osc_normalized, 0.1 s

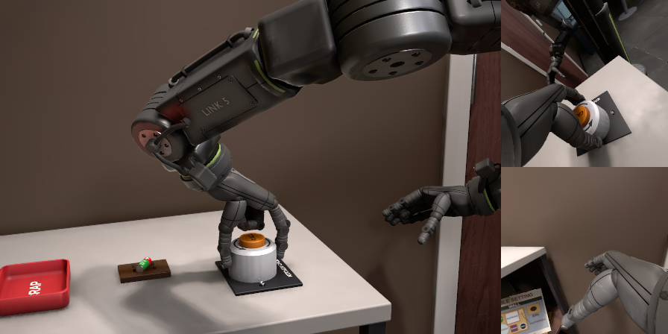R 382 -66 828, 60 53 -60, 73 -68 12, 81, tips 13 -10 103, 18 89 104, 3 90 105, -11 90 102, -24 88 86. L 502 276 891, 0 0 -100, 62 79 0, 58, tips 13 -4 105, 20 -74 105, 6 -75 105, -9 -34 56, -18 -33 50. Base. Camera 174 963 1207, 42 -87 -26, -90 -43 -2

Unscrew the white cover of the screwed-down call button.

[0.000, 0.000, 0.000, 0.000, 0.000, 0.000, -1.00, 0.000, 0.000, 0.000, 0.000, 0.000, 0.000, 0.000, 0.000, 0.000, 0.000, 0.000, 0.000, 0.000, 0.000, 0.000, 0.002, -0.002, -0.002, 0.001, 0.001, 0.295, -0.39, 0.000, -0.010, 0.000, 0.000, 0.000, 0.000, 0.000, 0.000, 0.000, 0.000, 0.000, 0.000, 0.000, 0.000, 0.000, 0.000, 0.000, 0.000]
